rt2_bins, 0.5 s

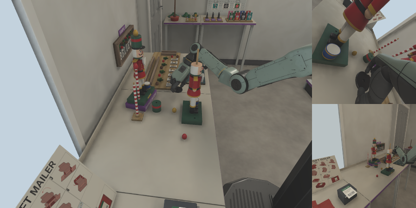R 606 -375 67, 20 -13 -97, 53 85 0, 32, tips 21 21 133, 22 91 133, 8 53 79, -14 50 71. Base. Camera 500 655 739, 19 -77 -61, -98 -21 -3

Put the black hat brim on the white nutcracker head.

0 129 140 180 121 117 116 216 128 129 128 128 127 128 128 129 126 128 129 126 128 128 128
